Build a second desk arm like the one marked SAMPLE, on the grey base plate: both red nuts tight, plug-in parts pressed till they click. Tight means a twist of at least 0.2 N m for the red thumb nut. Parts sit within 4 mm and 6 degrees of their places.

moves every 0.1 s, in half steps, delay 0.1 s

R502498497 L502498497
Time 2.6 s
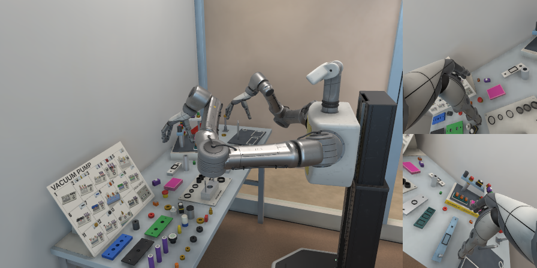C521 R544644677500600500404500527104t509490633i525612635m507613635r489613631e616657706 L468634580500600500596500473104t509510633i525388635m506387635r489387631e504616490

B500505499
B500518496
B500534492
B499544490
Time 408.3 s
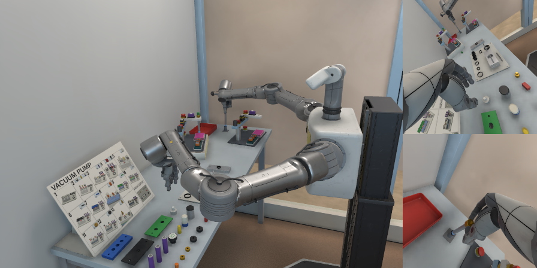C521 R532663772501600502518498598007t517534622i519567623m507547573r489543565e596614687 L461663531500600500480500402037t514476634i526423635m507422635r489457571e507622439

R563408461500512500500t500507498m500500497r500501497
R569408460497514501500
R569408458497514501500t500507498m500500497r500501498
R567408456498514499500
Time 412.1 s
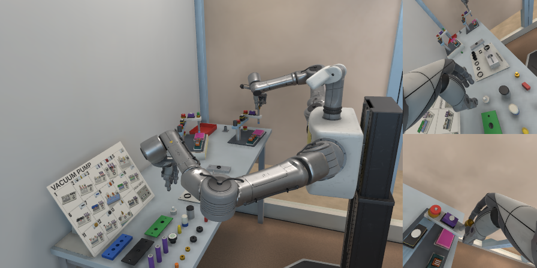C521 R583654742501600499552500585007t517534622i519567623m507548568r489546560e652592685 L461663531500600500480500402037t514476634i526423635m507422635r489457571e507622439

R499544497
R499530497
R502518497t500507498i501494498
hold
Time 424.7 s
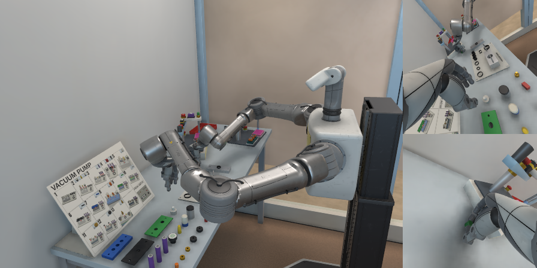C521 R479699649498600501438498579003t517535622i519563623m507547577r489543569e572631675 L461663531500600500480500402037t514476634i526423635m507422635r489457571e507622439

R510460507500504500500m500500497r500500497
R520438516500508500500m500500497r500501498e512462511
R534422528500514500500m500501498e522452518
R547416540500518500500t500504499i501496498m500501498r500501499e534450524
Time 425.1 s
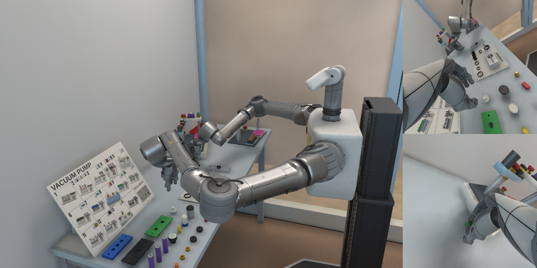C521 R481692651498600501440498580004t517535622i519564624m507547573r489544565e574627676 L461663531500600500480500402037t514476634i526423635m507422635r489457571e507622439

R558422550499524497500t500505499i501495498m500501498r500501498e540454523
R564430559499530497500t500506499i501494498m500501497
R572448565499534497500t501507498i501494497r500501498
R576456570500536500500t500507498i501493497m500500498r500501498
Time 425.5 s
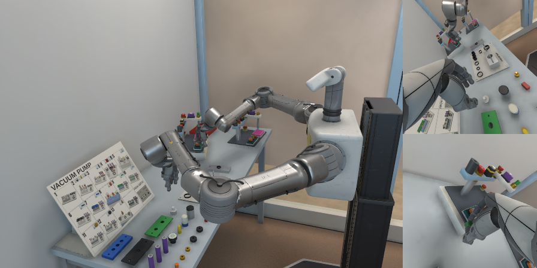C521 R492676661498600501455498589004t517536622i519563624m507548570r489545563e583617682 L461663531500600500480500402037t514476634i526423635m507422635r489457571e507623439

R581464573501538498500t500507498
R581466573501538498500t500507498r500501498e555472519
R581468573499538497500t500507498
R581468573499538497500
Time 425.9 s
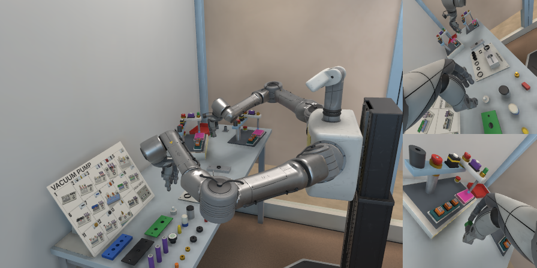C521 R508668676498600502479498598004t517536622i519563623m507548568r489546561e597611687 L461663531500600500481500402037t514476634i526423635m507422635r489457571e507623439

R582468574501538498500
R581466573501536498500
R582468572501538498500
R582468572500538500500
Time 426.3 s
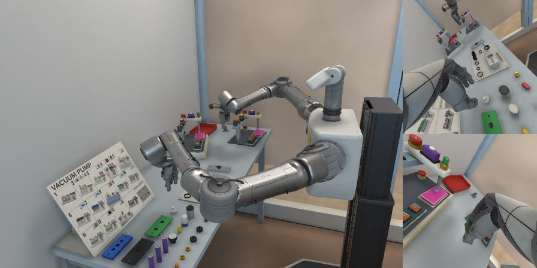C521 R525661691499600502506498600004t517536622i519563623m507548568r489547560e610606690 L461663531500600500480500402037t514476634i526423635m507422635r489457571e507623439

R582470574500540500500
R582472574501540498500e547476499
R582478574499538497500t500506498i501494497
R582482574501536498500t500507498i501493497
